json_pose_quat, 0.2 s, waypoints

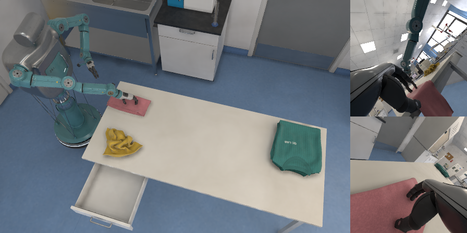R 652 18 841, 2 1 -100, 95 32 3, 63, tips 15 8 125, 21 86 125, 4 86 125. L 312 149 880, 59 -49 -65, -50 41 -76, 50, tips 15 -14 124, 21 -79 125, 4 -80 125. Base. Camera 1405 -1055 2678, -18 49 -85, 95 30 -3
{"right": {"position": [0.652, 0.018, 0.841], "rotation": [0.006, 0.582, 0.813, 0.011], "gripper": 0.063, "thumb": [0.015, 0.008, 0.125], "index": [0.021, 0.086, 0.125], "middle": [0.004, 0.086, 0.125]}, "left": {"position": [0.312, 0.149, 0.880], "rotation": [0.180, -0.388, 0.820, -0.381], "gripper": 0.050, "thumb": [0.015, -0.014, 0.124], "index": [0.021, -0.079, 0.125], "middle": [0.004, -0.080, 0.125]}, "base": [0.000, 0.000, 0.000]}

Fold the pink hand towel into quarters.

{"right": {"position": [0.650, 0.018, 0.843], "rotation": [0.008, 0.582, 0.813, 0.011], "gripper": 0.047, "thumb": [0.016, 0.019, 0.125], "index": [0.021, 0.079, 0.125], "middle": [0.004, 0.082, 0.125]}, "left": {"index": [0.021, -0.080, 0.125]}, "base": [0.007, 0.000, 0.000]}
